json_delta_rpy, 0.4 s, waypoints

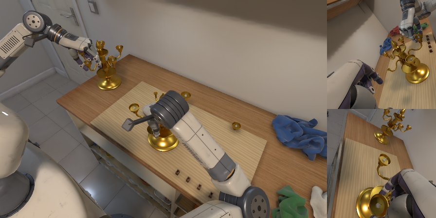R 410 -32 1092, 1 0 -100, 50 87 0, 26, tips 15 16 125, 15 70 125, 6 45 66, -10 43 58, -21 41 53. L 453 302 1194, 13 -27 -95, -43 85 -30, 33, tips 15 -14 125, 15 -80 126, 6 -44 74, -10 -40 65, -21 -39 60. Base. Camera 131 -288 1603, 54 40 -74, 59 -81 -1

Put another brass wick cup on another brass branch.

{"right": {"position": {"x": -0.2, "y": 0.1, "z": -7.5}, "grip": 0.11, "thumb": {"thumb_x": 0.1, "thumb_y": 5.9, "thumb_z": -0.5}, "index": {"index_x": 0.5, "index_y": -5.2, "index_z": -0.9}, "middle": {"middle_x": 0.0, "middle_y": 0.0, "middle_z": 0.1}, "ring": {"ring_x": -0.1, "ring_y": 0.1, "ring_z": -0.1}, "little": {"little_x": 0.5, "little_y": 0.0, "little_z": 0.1}}, "left": {"position": {"x": -0.3, "y": 0.2, "z": -0.1}, "thumb": {"thumb_x": -0.1, "thumb_y": 0.6, "thumb_z": 0.0}, "index": {"index_x": 0.0, "index_y": -0.3, "index_z": 0.0}, "middle": {"middle_x": 0.0, "middle_y": 0.4, "middle_z": -0.5}, "ring": {"ring_x": 0.0, "ring_y": 0.1, "ring_z": -0.3}, "little": {"little_x": 0.4, "little_y": 0.0, "little_z": -0.5}}, "base": {"forward": 0.0, "left": 0.1, "turn_left": 0.0}}
